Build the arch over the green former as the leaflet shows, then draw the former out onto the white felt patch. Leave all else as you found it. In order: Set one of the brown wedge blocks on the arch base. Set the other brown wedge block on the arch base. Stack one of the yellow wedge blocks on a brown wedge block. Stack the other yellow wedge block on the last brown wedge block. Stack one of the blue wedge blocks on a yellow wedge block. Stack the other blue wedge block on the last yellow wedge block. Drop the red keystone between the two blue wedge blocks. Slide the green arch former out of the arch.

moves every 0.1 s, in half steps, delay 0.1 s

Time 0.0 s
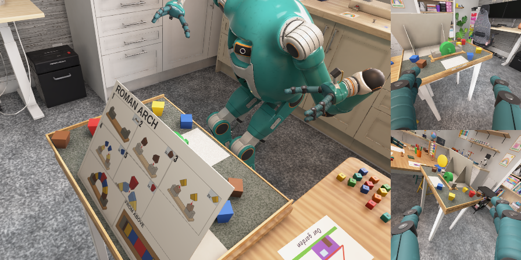C540 R484604539494530405410458492126t500425646i512574647m488574647e503580667 L590618436407534485486505599126t500575645i512426647m488426647e651656492

hold
B503501504
B511503516
B522506531
B532509545
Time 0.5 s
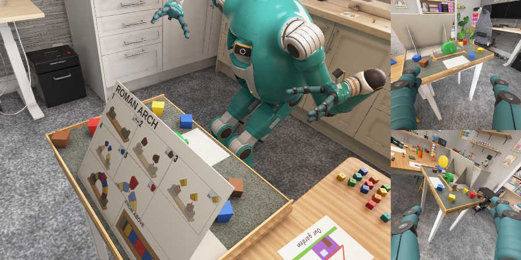C540 R483603534497530405410458489126t500425646i512574647m488574647e500580664 L592618434407533482483505598126t500575645i512426647m488426647e651656491

B540511556
B546513565
B549515570
B550515571
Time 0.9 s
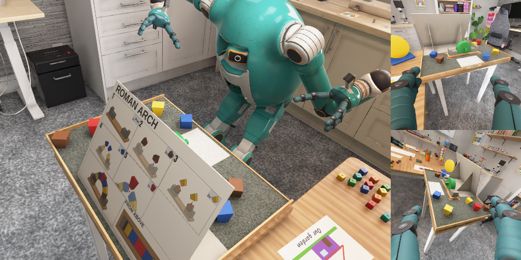C540 R474603502514530406413458474126t500425646i512574647m488574647e471579636 L599618423412534466466505594126t500575645i512426647m488426647e648656490

B548515569
B543513563
B537511553
B529508541
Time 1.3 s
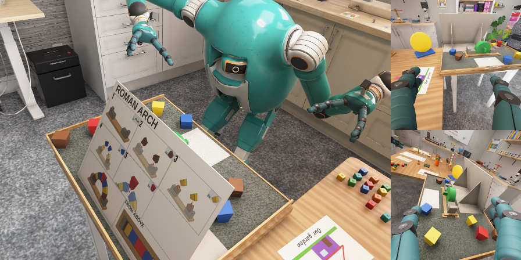C540 R472604464533530411420458457126t500425646i512574647m488574647e441579594 L610619412421534450448505585126t500575645i512426647m488426647e645656488

B519505527
B508502512
hold
hold
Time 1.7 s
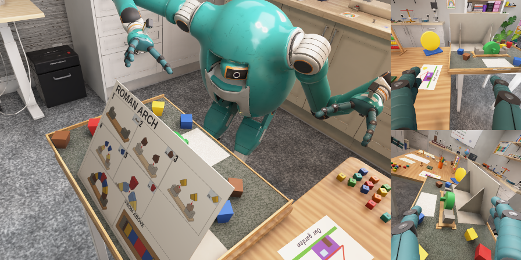C540 R473604452539530413423458451126t500425646i512574647m488574647e431579575 L615619409424534444442505581126t500575645i512426647m488426647e643656487

hold
hold
hold
hold
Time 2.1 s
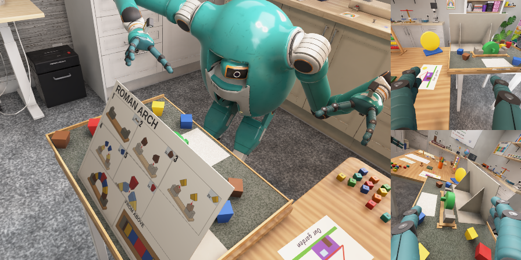C540 R473604452539530413423458452126t500425646i512574647m488574647e431580575 L615618409424534444442505582126t500575645i512426647m488426647e643656487

R467512488508498499500t500503500i500497500m500497500
R434524476514494498500t500512500i500489500m500489500
R431524473514490498500i500488500m500488500
R441520475514492498500t500510499i500489499m500489499
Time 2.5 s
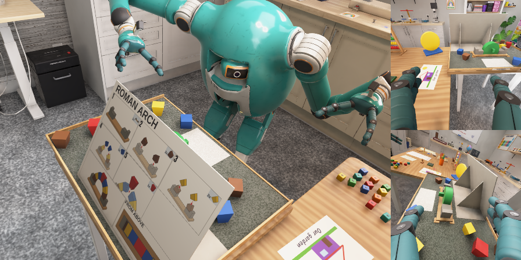C540 R464607449541536416424462447117t500432646i512566647m488566647e430582573 L615618409424534444442505582126t500575645i512426647m488426647e643656487

R444516477514494498500t500507499i500491499m500491499
R442514477514494498500t500506500i500496500m500496500
R447510471514492498500t500502501e477532455
R454504466516492500500t500505502i500492501m500492501e475552444 Le502502498
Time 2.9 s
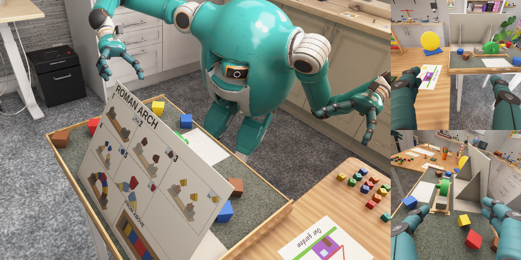C540 R452611444547543423427470438098t500442646i512557647m488557647e426582565 L615618409424534444442505582126t500575645i512426647m488426647e643656487

R458500465518494500500t500501500i500498500m500498500e478554437
R458496465518494500500i500500499m500500499e480548429
R455494456520492500500t500509500i500494500m500494500e483550409
R453486442526490501500t500501499i500501500m500501500e486544371
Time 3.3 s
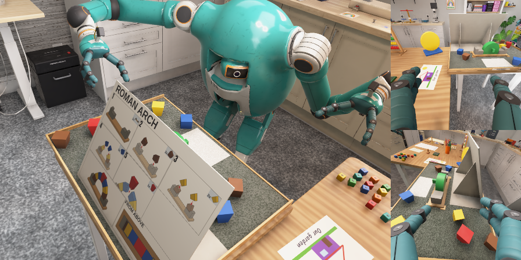C540 R443612437552553433431479431094t500443646i512554647m488554647e421594551 L615619409424534444442505582126t500575645i512426647m488426647e643656487

R454474430530488502500e495518346
R463474425532486502500e505484341
R473468424530484504500
R487472444520488502500
